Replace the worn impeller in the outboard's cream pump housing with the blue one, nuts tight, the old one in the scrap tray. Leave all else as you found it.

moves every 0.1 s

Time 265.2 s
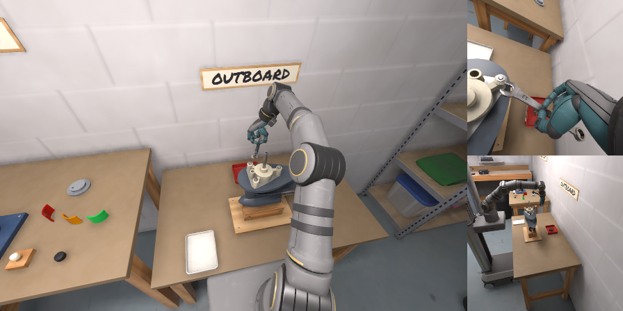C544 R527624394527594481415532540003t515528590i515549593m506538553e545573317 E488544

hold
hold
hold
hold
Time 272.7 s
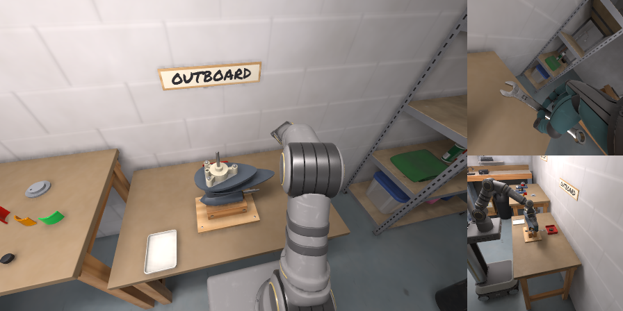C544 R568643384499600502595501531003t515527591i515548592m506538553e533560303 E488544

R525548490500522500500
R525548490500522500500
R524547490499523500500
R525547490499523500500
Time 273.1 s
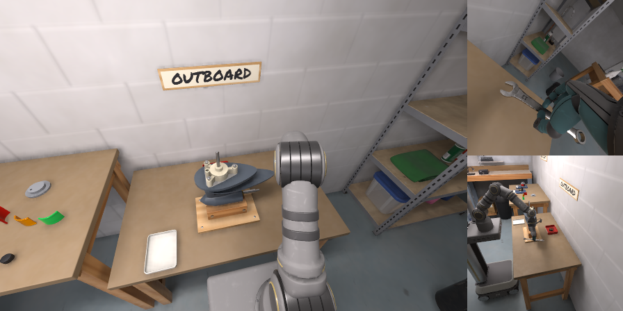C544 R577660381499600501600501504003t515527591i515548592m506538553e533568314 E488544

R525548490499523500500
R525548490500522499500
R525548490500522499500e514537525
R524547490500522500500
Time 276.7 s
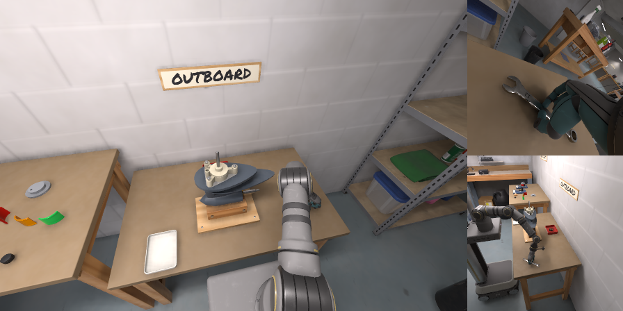C544 R595706373500600500585500448003t515528590i515549592m506538553e545607332 E488544

Rt500501500i500499499
Rt500499500i500501500
Rt500498500i500502500
Rt500497500i500502500
Rt500497500i500503500
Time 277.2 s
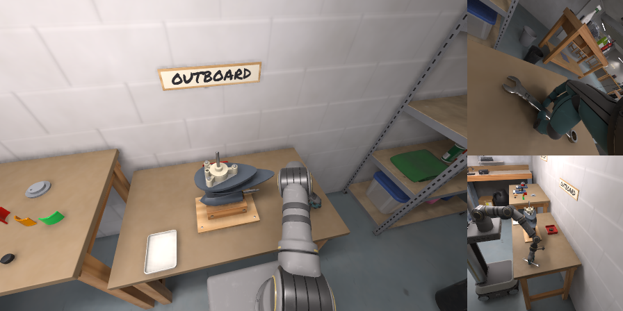C544 R595706373500600500585500448006t514526590i515550592m506538553e545607332 E488544

Rt500495500i499507499m500499502
Rt500497500i499506499m500499505
Ri499504500m500498506
Rt500500501i500501500m500499506
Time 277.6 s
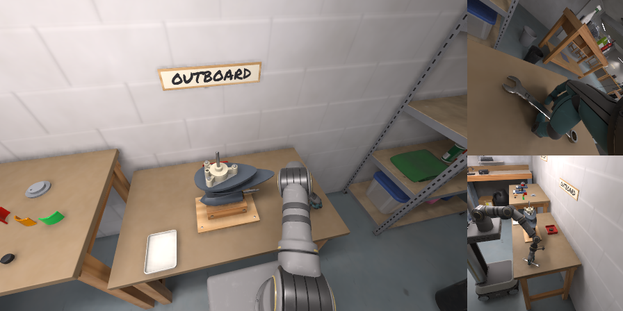C544 R595706373500600500585500448012t514522590i514557591m506537557e545607332 E488544

Rm500500505
R500501500
hold
R500502500
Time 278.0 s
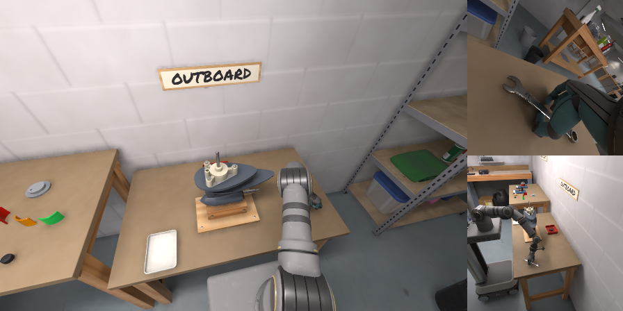C544 R595707373500600500585500448012t514522591i514557592m506537562e545608332 E488544

hold
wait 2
Rt500505500i500495501
hold
hold
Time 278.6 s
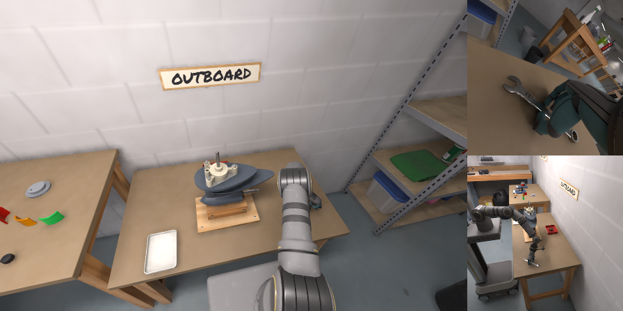C544 R595707373500600500585500448006t514526591i515553592m506537562e545608332 E488544

R499501500i500495500
Ri500495500
Rt500501500i500498500
Rt500499499i500499499
Rt501502498i501498498m500500498
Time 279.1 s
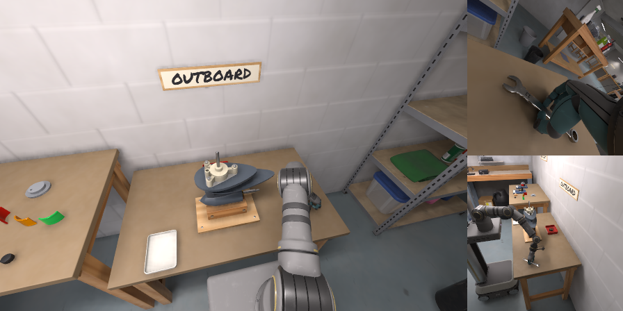C544 R595707373500600500585500448004t514526590i515550591m506537562e545608332 E488544

Ri501497498m500500497
Rt501504498i501496499
Rm500500497
R500498500m500500497
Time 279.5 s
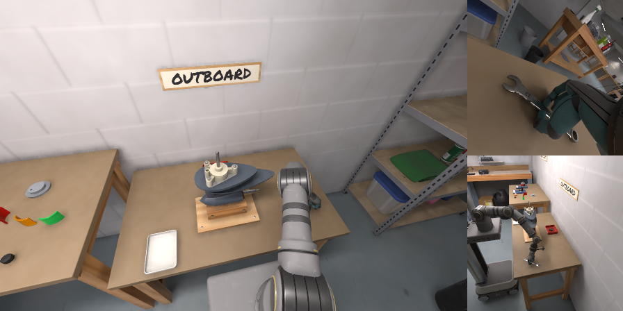C544 R595707373500600500585500448003t515527589i516549591m506537558e545608332 E488544

R500496500t500504499i500496499
R500494500m500500497
R500491500
R500488500
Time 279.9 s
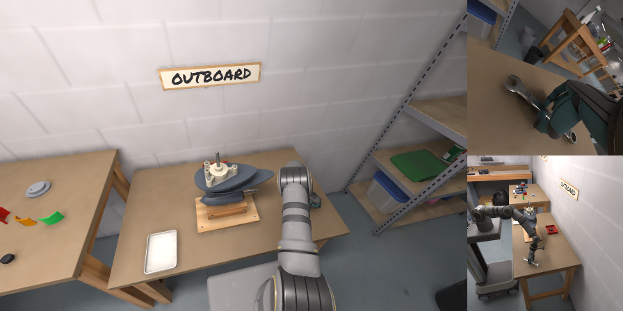C544 R595705373500600500585500448003t515527590i515548592m506537555e544606332 E488544

R500485500
R500482500
R500481500t501505498i501495498m500501499
R500484500
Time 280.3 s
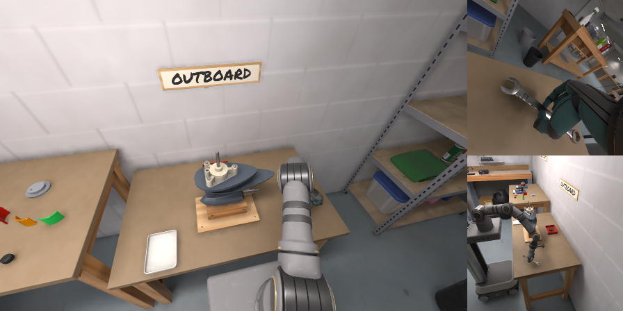C544 R595699373500600500585500448003t515527590i515548591m506537554e544602331 E488544

R500490500
hold
hold
hold
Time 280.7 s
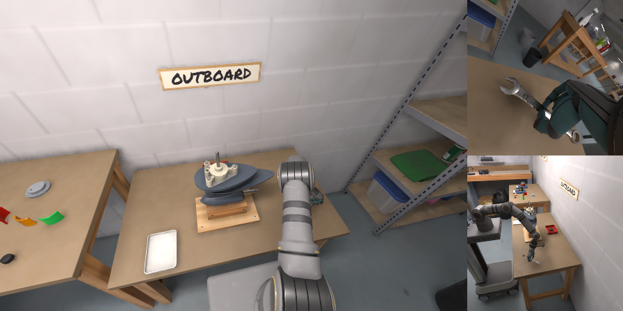C544 R595697373500600500585500448003t515527591i516547591m506538554e543600331 E488544

hold
Ri500497499m500500499
R500500499
hold
hold
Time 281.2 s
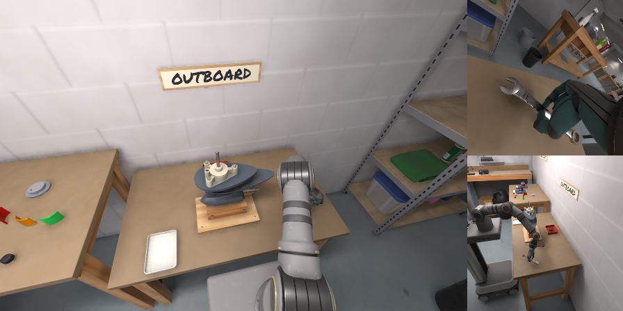C544 R595697373500600500585500448003t515527591i515547591m506538553e543600331 E488544

hold
R498494500500497500500
R496486501500493500500
R492474503500486500500
R488465504500481500500
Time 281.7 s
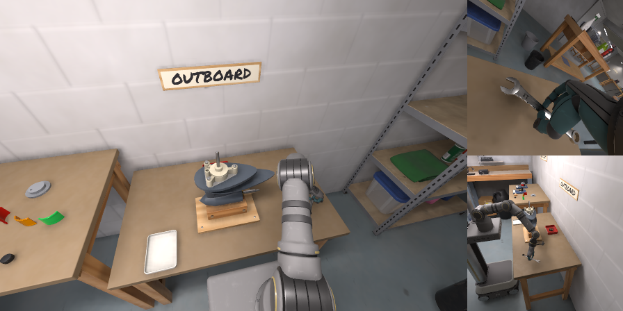C544 R594693373500600500589500454003t515527591i515547591m506538553e541595330 E488544

R485459504501477500500
R484457504501476500500
R485456504500475500500
R485456505500475500500
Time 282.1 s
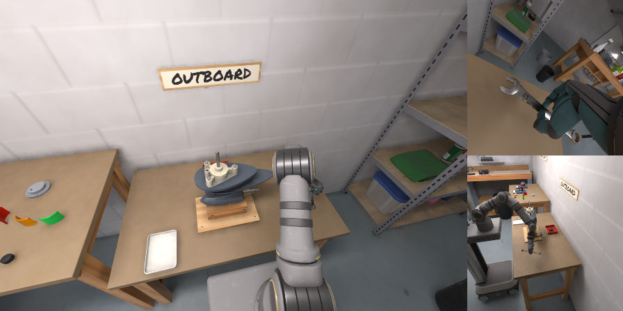C544 R589679375500600501598500481003t515527591i515547591m506538553e536580323 E488544

R484456505500475500500
R483457505500475500500
R482459506500475500500
R481461508500475500500
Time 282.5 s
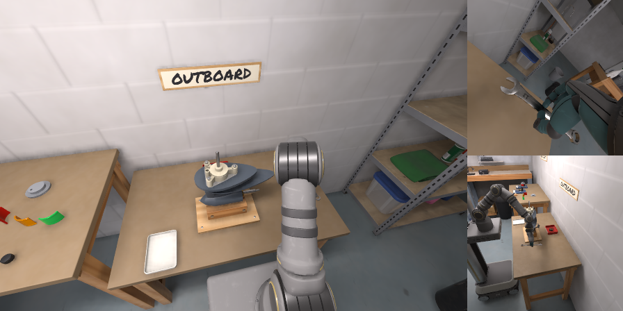C544 R583664376500600501599500512003t515527591i515547591m506538553e533568313 E488544

R479463509500475500500
R478465509500475500500
R477466509500475500500
R478466509500476500500
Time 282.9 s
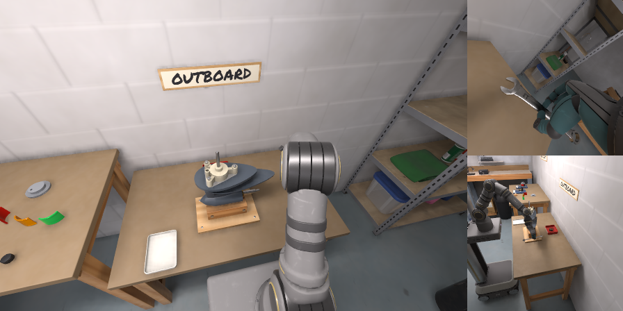C544 R575651379500600501591500541003t515527591i515547591m506538553e534560304 E488544

R478465510500475500500
R478465510499475500500
R477465510499475500500
R477466510500475500500
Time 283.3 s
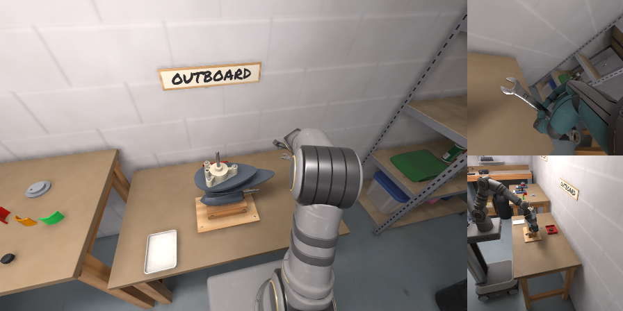C544 R567640383500600500575500567003t515527591i515547591m506538553e535556295 E488544

R477469509500475500500
R476473509500475500500
R474479508500475501500
R472484507500475501500
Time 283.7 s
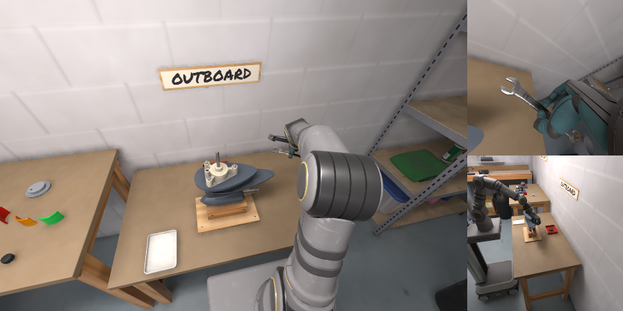C544 R559630386500600500551500586003t515527591i515547591m506538553e537553290 E488544

R471487506500475501500
R471489505500475500500
R471489506500475500500
R471489506500475500500
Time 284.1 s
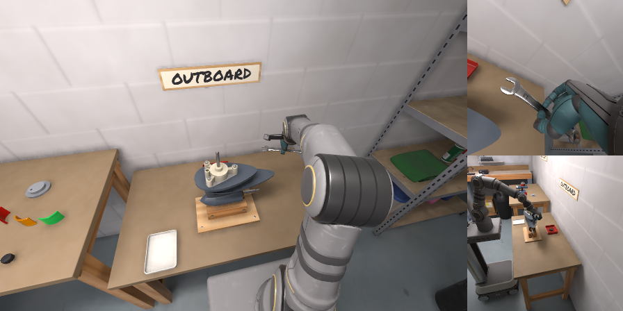C544 R548626387499600500524500597003t515527591i515547591m506538553e537553288 E488544

R471489506500475501500
R472490506500475501500
R474491506499475500500
R477493506498475499500
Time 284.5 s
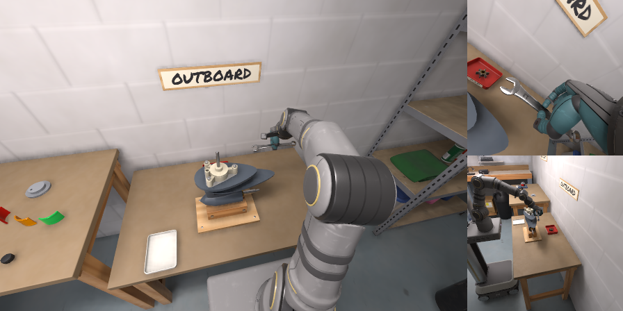C544 R538622389499600500494500600003t515527591i515547591m506538553e539553289 E488544

R482496506496475499500
R488499506495476498500
R491501505494476497500
R492502505493476497500e513511521
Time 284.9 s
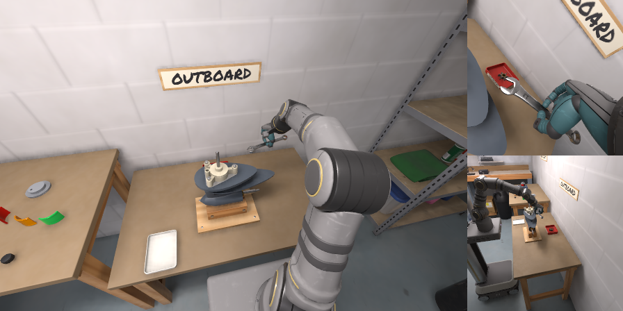C544 R533621391502600494465506594003t515527591i515547591m506538553e541555294 E488544

R492503505493476497500e513513523
R492503505493476497500
R492503505493476497500
R492502505494476496500
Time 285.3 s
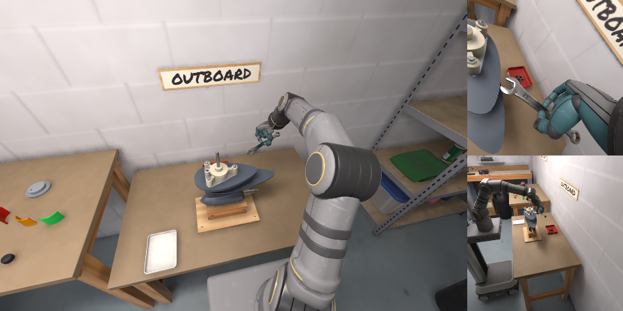C544 R530622392509599487440516579003t515527591i515547591m506538553e545560302 E488544

R492502505494477496500
R492502505494477496500t501507497
R492502505493477497500
R492502505493478497500
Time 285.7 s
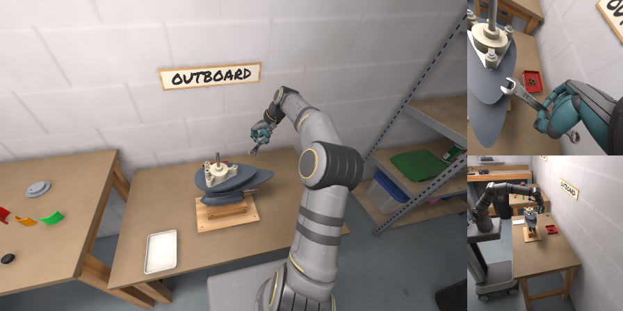C544 R528623394518597484422524557003t515527591i515547591m506538553e546567311 E488544

R493502503494482497500
R495502502496487498500
R498501501498492499500
hold
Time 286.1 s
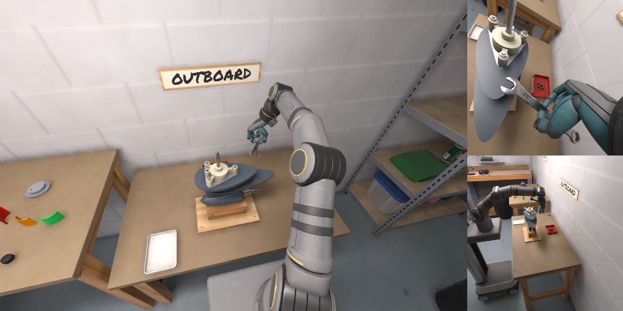C544 R526624395524596482413529540003t515527591i515547591m506538553e544573317 E488544

hold
hold
B500501500
B502508500
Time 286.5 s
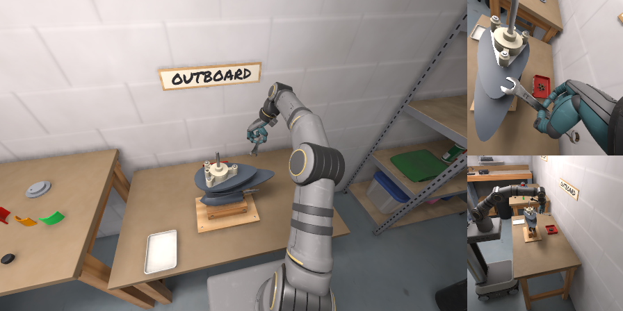C544 R526624395524596482413529539003t515527591i515547591m506538553e544574318 E488544

B505521500
B508535500
B511547501
B512555501
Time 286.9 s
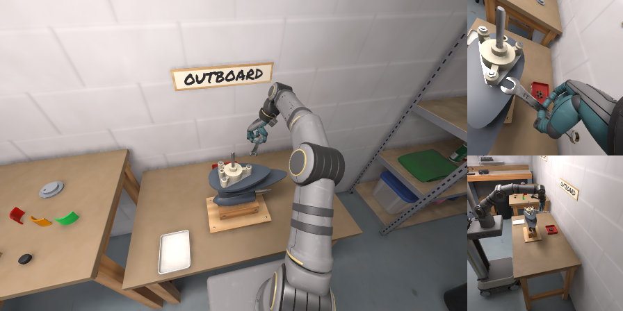C544 R526624395524596482413529540003t515527591i515547591m506538553e547574318 E488544

B513558501
B513556501
B511550501
B509539500
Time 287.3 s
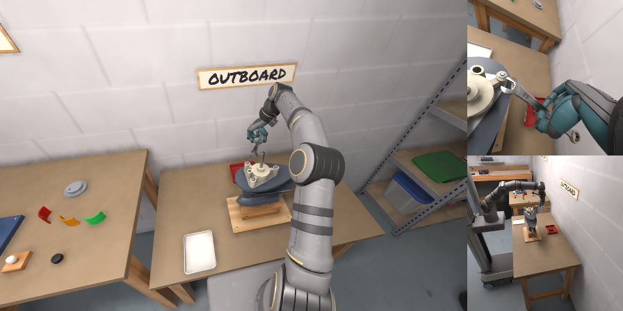C544 R526624395524595482413529540003t515527591i515547591m506538553e547574317 E488544

B506526500
hold
hold
hold
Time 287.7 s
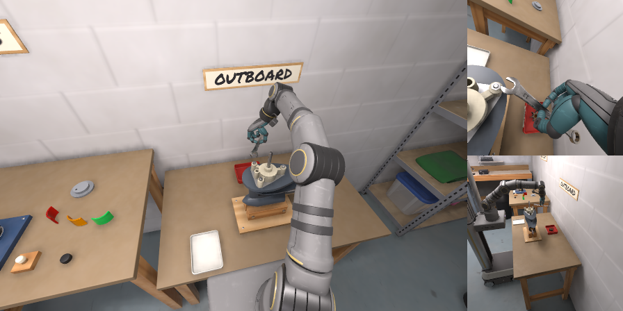C544 R526624395524596482413529540003t515527591i515547591m506538553e544574318 E488544

hold
hold
hold
hold
R501502500
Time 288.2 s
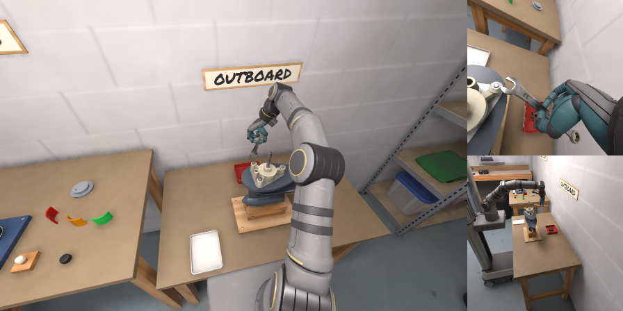C544 R526624395524596482413529540003t515527591i515547591m506538553e544574318 E488544

R500506500499499499500
R501511499498499498500
R501515499497499498500
R500514497498499498500
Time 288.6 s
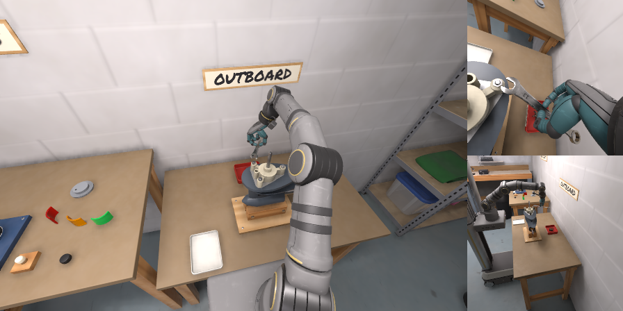C544 R526628395526595480413532538003t515527591i515547591m506538553e544575318 E488544

R500511496498499498500
R500506494
R500503493
R500501493
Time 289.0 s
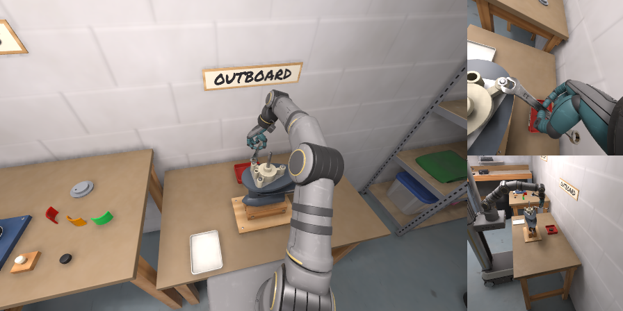C544 R526631392527594479413533537003t515527591i515547591m506538553e544574318 E488544

R500500494
R499499495
R499499495500499500500
R499499496
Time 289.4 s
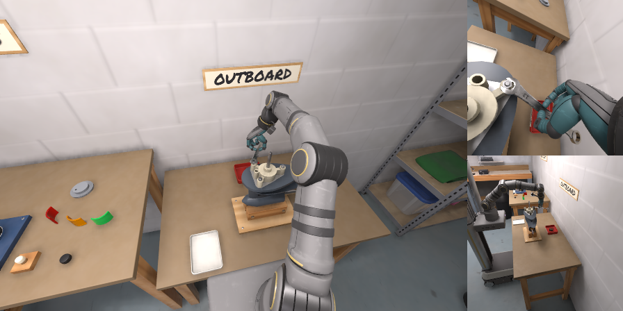C544 R526631391528594480413533536003t515527591i515547591m506538553e544572316 E488544

R500500497500500500500
R501499498
hold
hold
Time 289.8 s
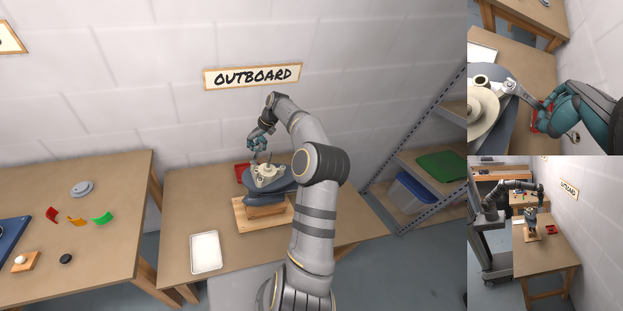C544 R526630390527594480413533537003t515527591i515547591m506538553e545571315 E488544

R500500500
hold
hold
R501499499502502503500t501509494i501495498
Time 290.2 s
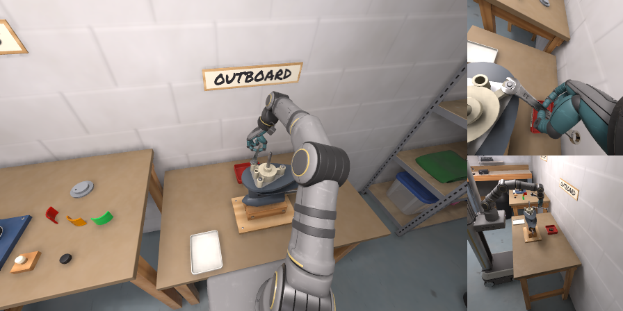C544 R526631390527594479413533537003t515527591i515547591m506538553e545571315 E488544

R503499499506504507500t502513492i502491496
R505499498510505512500t502514492
R506499497512506514500t502514492i502489495
R506500497513506515500
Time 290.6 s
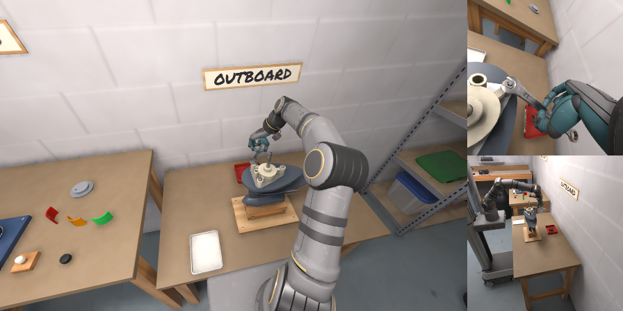C544 R527631390513598489412517545002t515528591i515548592m506538553e549567310 E488544

R506500497513506515500t502513493i501490495
R507500497511507512500t502512493
R508500496506509507500t502510494i502491495
R508501495502511503500t501509495
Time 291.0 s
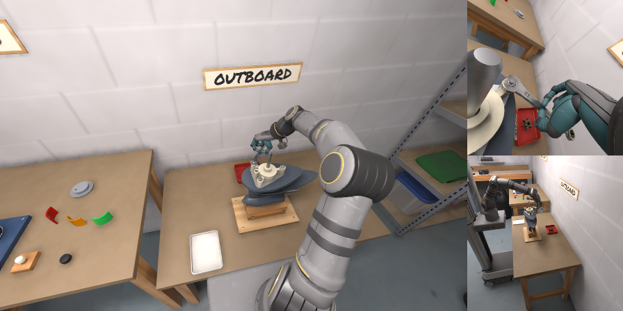C544 R528631389500600500416500554002t515529590i517549593m506538553e553563303 E488544

R507501495501512501500
R507500495500512500500t501508496
R507500495500511500500
R507500495500511500500
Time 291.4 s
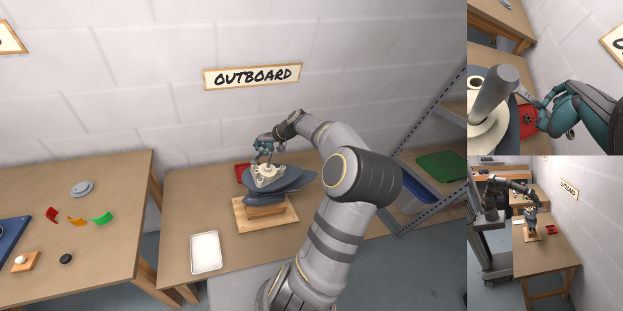C544 R531631388500600500425500567002t515529590i517549593m506538553e551560298 E488544

R507500495500511500500
R507500494500512500500
R507501494500512500500
R507501494500511500500
